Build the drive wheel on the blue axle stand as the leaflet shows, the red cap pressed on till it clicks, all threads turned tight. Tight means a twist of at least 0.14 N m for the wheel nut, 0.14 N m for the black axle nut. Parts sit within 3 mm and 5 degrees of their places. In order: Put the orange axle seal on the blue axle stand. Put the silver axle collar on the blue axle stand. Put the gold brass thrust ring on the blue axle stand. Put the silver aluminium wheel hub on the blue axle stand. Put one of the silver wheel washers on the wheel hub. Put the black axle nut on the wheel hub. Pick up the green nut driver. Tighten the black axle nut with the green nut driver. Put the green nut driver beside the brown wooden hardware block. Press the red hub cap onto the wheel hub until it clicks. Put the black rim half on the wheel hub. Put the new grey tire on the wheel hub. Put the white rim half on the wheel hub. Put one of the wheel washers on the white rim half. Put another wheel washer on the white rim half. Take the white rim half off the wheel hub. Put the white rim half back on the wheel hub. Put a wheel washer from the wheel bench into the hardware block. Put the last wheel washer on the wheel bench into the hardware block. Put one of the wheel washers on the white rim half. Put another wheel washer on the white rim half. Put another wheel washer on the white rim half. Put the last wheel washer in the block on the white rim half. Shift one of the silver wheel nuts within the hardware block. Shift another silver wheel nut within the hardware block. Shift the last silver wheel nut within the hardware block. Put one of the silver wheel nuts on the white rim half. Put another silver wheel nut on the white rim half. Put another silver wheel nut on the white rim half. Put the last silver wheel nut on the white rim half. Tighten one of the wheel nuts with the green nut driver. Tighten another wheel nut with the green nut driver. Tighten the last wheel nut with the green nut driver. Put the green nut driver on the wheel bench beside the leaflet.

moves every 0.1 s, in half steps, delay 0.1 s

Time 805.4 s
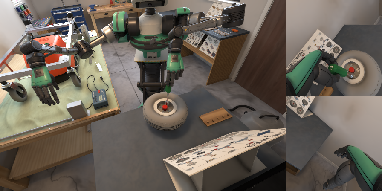C543 R387599367500600500539500408095t515492624i521602626m504602625r488603622l473600604e393586461 L525603383500600500514500599022t515472624i524434625m507437625r490457556l478458551e608548439

L496506502500512500500
L498506506502484500500
L500506506502470500500
L502506506500466500500
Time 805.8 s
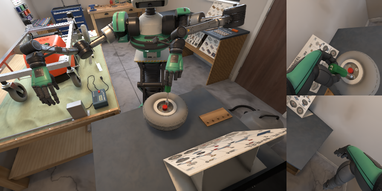C543 R387599367500600500539500408095t515492624i521602626m504602625r488603622l473600604e393587461 L525603384500600500523500597022t516472624i524433625m507437625r490457556l478458551e609549440

L506506502500468500500e484486490
L506506500502474500500
L502506498502496500500
L498508500500518498500
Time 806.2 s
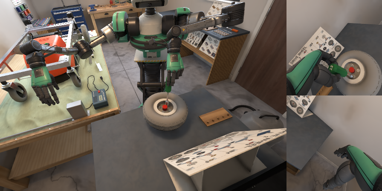C543 R387599367500600500539500408095t515492624i521602626m504602625r488603622l473600604e393586461 L525603384499600500501500600022t516472624i524433625m507437625r490457556l478458551e606546438

L498510500500532498500
L500510500500532500500
L502510500502522500500
hold
